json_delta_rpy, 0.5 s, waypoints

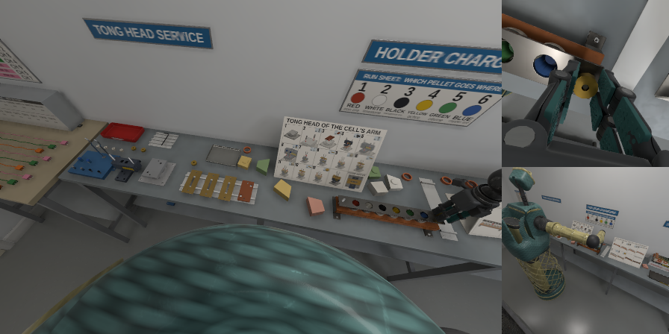R 551 -648 954, -2 -1 -100, 11 -99 0, 25. Base. Camera 121 11 1636, 57 14 -81, 23 -97 0

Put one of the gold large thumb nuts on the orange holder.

{"arm": {"position": {"x": 0.0, "y": 0.2, "z": -0.6}, "rotation": {"roll": -1.2, "pitch": -1.3, "yaw": -57.4}, "grip": 0.20}, "base": {"forward": 0.1, "left": 0.0, "turn_left": 0.0}}
